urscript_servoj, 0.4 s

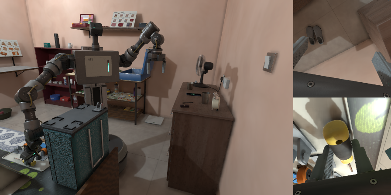R joints 56 41 -124 60 -55 -5 -104, 327 -549 516, -34 -30 -89, 68 -73 -1, 33. L joints 138 22 -135 83 -74 46 140, 564 289 1129, 0 0 -100, 0 100 0, 110. Torso joints 672. Base. Camera 1456 -284 1293, -83 47 -32, 48 88 3
servoj([0.9793, 0.7201, -2.1666, 1.0484, -0.9574, -0.0908, -1.8170]) # right
rq_move(179) # right
servoj([2.4147, 0.3800, -2.3534, 1.4482, -1.2999, 0.8073, 2.4358]) # left
rq_move(0) # left
set_torso([0.672])
set_base([0.000, 0.000, 0.0000])

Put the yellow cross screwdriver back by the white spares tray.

servoj([0.9646, 0.7064, -2.1678, 1.0212, -0.9471, -0.0838, -1.8230]) # right
rq_move(254) # right
